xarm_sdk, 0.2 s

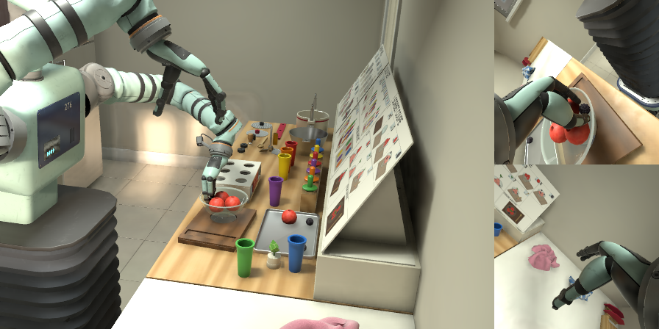R 480 -289 463, 0 0 -100, 100 0 0, 81, tips 13 -10 103, 18 89 104, 3 90 105. L 380 237 71, 0 0 -100, 6 100 0, 14, tips 12 -21 104, 13 -58 106, 6 -37 59. Base. Camera 717 -1072 697, -17 92 -36, 98 19 3
right.set_servo_cartesian([480.3, -289.3, 462.8, -180.0, 0.0, 90.0])
right.set_gripper_position(850)
right.move_thumb(12.6, -10.4, 103.3)
right.move_index(17.8, 89.0, 104.3)
right.move_middle(3.4, 89.6, 105.3)
left.set_servo_cartesian([380.1, 237.5, 71.4, -179.9, -0.3, 176.5])
left.set_gripper_position(149)
left.move_thumb(12.2, -20.9, 104.3)
left.move_index(12.8, -58.2, 105.7)
left.move_middle(5.6, -37.0, 58.7)
base.move(0.0, 0.0, 0.0)

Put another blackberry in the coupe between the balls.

right.set_servo_cartesian([480.0, -289.5, 462.9, -180.0, 0.0, 90.0])
left.set_servo_cartesian([386.3, 234.9, 98.0, -179.9, -0.3, 178.0])
left.set_gripper_position(144)
left.move_thumb(12.2, -21.9, 104.3)
left.move_index(12.7, -58.3, 105.7)
left.move_middle(5.5, -37.0, 59.3)
base.move(0.0, -0.1, 0.0)
